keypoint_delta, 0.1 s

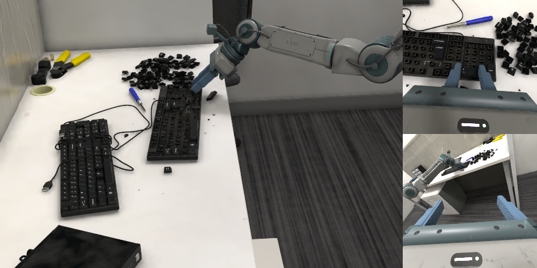R 590 568 2095, -84 30 -45, -32 39 86, 110. L -42 727 1690, -73 68 1, 2 1 100, 35. Camera 1519, -2 46 89, 100 4 0

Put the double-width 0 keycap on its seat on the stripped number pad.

R500500500500500500500500500 L500502500500499497500499506
